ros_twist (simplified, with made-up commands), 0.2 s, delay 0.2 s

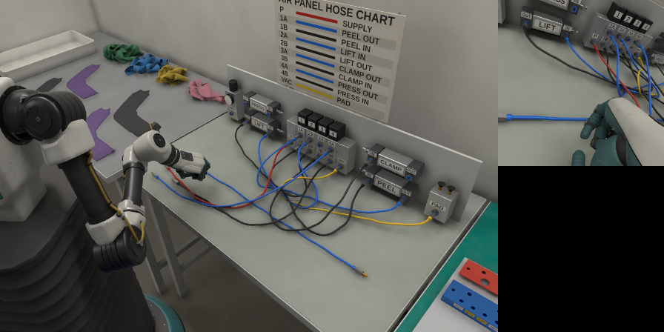R 309 -363 40, 20 9 -98, 36 -93 -1, 7, tips 17 31 107, 18 63 108, 6 43 74, -10 40 66, -21 39 60. Base. Camera -627 -708 854, 77 13 -63, 11 -99 -7

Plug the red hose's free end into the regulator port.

twist: {linear: {x: -0.002, y: 0.002, z: 0.001}, angular: {x: 0.00, y: 0.00, z: 0.00}}
gripper: {position: 0.007}
thumb: {thumb_x: 0.000, thumb_y: 0.000, thumb_z: 0.000}
index: {index_x: 0.000, index_y: 0.000, index_z: 0.000}
middle: {middle_x: 0.000, middle_y: 0.000, middle_z: 0.000}
ring: {ring_x: 0.000, ring_y: 0.000, ring_z: 0.000}
little: {little_x: 0.000, little_y: 0.000, little_z: 0.000}
cmd_vel: {linear: {x: 0.039, y: 0.099}, angular: {z: 0.33}}
